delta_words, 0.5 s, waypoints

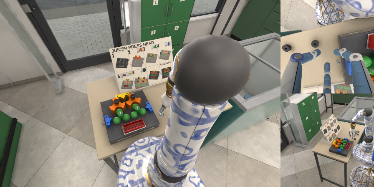R 142 605 367, -2 100 0, -93 -1 37, 42, tips 0 -29 147, 25 14 147, -25 14 147. Base. Head -21 51. Camera 693, 0 78 63, 100 0 0

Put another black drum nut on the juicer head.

R right 49 down 48 near 8 ccw 18 close 1i500500500m500500500 B500500500
